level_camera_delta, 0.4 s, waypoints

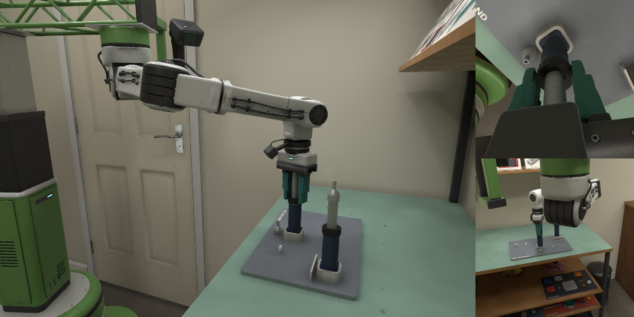R 151 284 781, 0 100 0, 69 0 -72, 37. Base. Camera 415, 0 22 97, 100 1 0

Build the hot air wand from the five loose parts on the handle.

R500499500500528500511 B500500500
